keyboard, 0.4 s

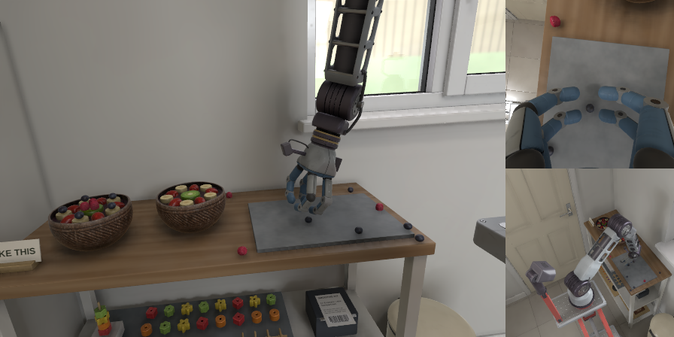R 93 282 597, -34 94 -8, -23 0 97, 23, tips 18 -20 131, 18 19 130, -18 20 130, -18 -20 130. Camera 329, -2 29 96, 100 5 0

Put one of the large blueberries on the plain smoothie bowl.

> a1 f25 x1
